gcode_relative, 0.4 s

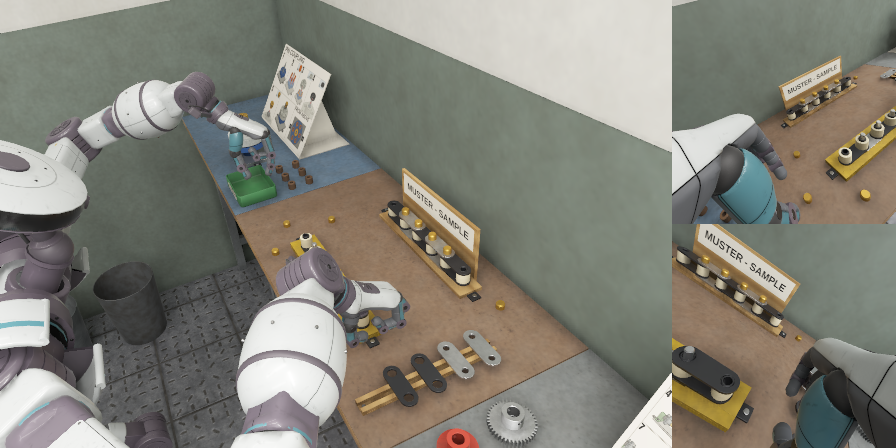R 683 -249 916, 3 -1 -100, 100 0 3, 23, tips 24 28 134, 25 88 136, 8 55 93. L 634 330 1024, -6 -25 -97, -97 25 0, 20, tips 21 -30 153, 22 -86 155, 8 -55 92. Base. Camera 391 -887 1693, 28 77 -58, 91 -41 -10

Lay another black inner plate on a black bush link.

T1 G91 G1 X-2.5 Y-70.4 Z-21.4 A0.5 B0.0 C0.1 S23.1
T2 G91 G1 X0.0 Y0.0 Z0.0 A0.0 B0.0 C0.0 S19.4
